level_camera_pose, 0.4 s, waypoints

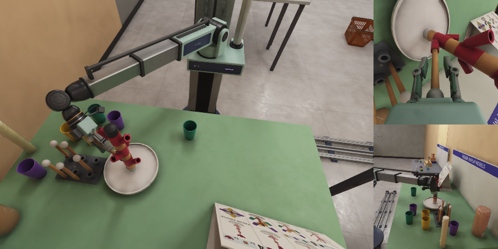R -304 646 339, 54 75 -39, 73 -65 -21, 37. Base. Camera 815, 2 82 58, 100 -2 0
R424661335554575461573435479037 B500500500

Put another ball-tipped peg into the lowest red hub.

R424661335554575462574436479037
